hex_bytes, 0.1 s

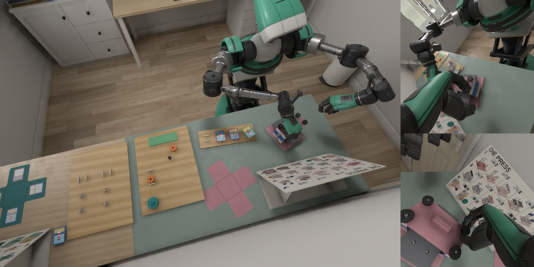R 418 898 428, -1 100 1, 61 1 -79, 18, tips 15 31 124, 24 63 125, 6 65 125, -10 41 60, -21 40 54. L 602 824 513, 0 100 1, 97 0 -26, 34, tips 15 -22 124, 23 -71 126, 7 -71 125, -10 -40 66, -22 -39 59. Base. Camera 1021, -3 90 43, 100 4 0

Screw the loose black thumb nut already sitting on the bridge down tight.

8058067F8800808AA2F6B80682F7FB7FD7F37FE8027E57F18008008008008037F2800800800800800800A55800800800800800800800800800800800800800800800800800800
